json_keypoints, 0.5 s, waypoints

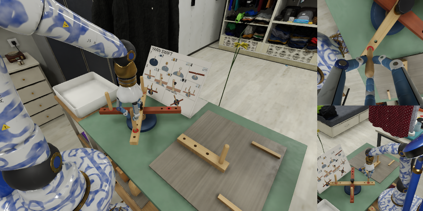R 380 39 996, -1 3 -100, 71 -71 -3, 13, tips 0 -16 146, 12 7 146, -12 7 146. Base. Camera 127 -372 1419, 54 56 -63, 70 -72 -4
{"arm": {"points": [381.8, 35.2, 1116.4, 368.8, 50.1, 996.9, 392.0, 26.9, 996.0], "thumb": [0.0, -15.6, 146.3], "index": [12.3, 7.1, 146.1], "middle": [-11.6, 6.8, 146.2]}, "base": [0.0, 0.0, 0.000]}

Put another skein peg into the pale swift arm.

{"arm": {"points": [382.0, 34.9, 1098.1, 373.8, 45.4, 978.4, 388.0, 31.3, 977.8], "thumb": [0.0, -6.5, 142.1], "index": [1.1, 0.7, 139.9], "middle": [-0.7, 0.7, 140.2]}, "base": [0.2, 0.1, 0.000]}
